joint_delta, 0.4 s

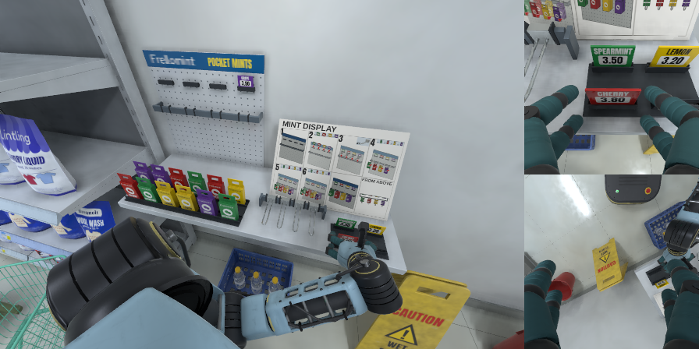R joints -13 147 46 101 -33 94 134, 374 -171 389, 0 0 -100, 0 100 0, 112, tips 19 -66 131, 19 66 131, -19 66 131, -19 -66 131. L joints 8 -5 -38 106 -45 -92 147, 503 100 39, 67 38 -64, 50 -87 0, 67, tips 18 41 131, 19 -42 131, -19 -41 131, -19 41 131. Torso joints 650. Base. Head 45 40. Camera 113 59 560, 54 54 -64, 71 -71 0

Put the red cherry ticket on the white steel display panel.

L500500500500500500500485t500491500i500508500m500508500r500492500 B500500500 E499500
